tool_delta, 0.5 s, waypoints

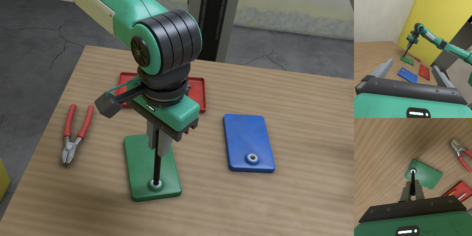R 8 477 394, 0 100 0, -74 0 67, 12. L 453 374 490, -98 7 -18, -19 -32 93, 110. Camera 613, 6 72 69, 100 -8 0

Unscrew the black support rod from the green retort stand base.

R500501499500500500536 L500500500500500500500
